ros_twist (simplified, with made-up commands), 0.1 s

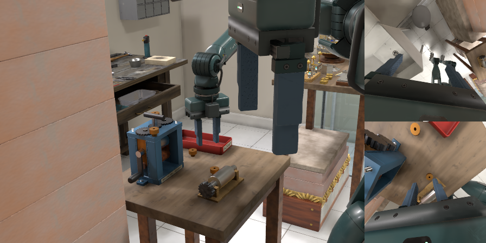R 396 -304 104, 1 0 -100, -97 -23 -1, 38. L 455 382 414, 0 0 -100, 0 -100 0, 110. Base. Camera 577 769 561, -10 -93 -35, -99 12 -4

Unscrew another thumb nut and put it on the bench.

right_twist: {linear: {x: 0.047, y: -0.030, z: 0.095}, angular: {x: 0.00, y: 0.00, z: -2.08}}
right_gripper: {position: 0.038}
left_twist: {linear: {x: 0.000, y: 0.000, z: 0.000}, angular: {x: 0.00, y: 0.00, z: 0.00}}
left_gripper: {position: 0.110}
cmd_vel: {linear: {x: 0.000, y: 0.000}, angular: {z: 0.00}}
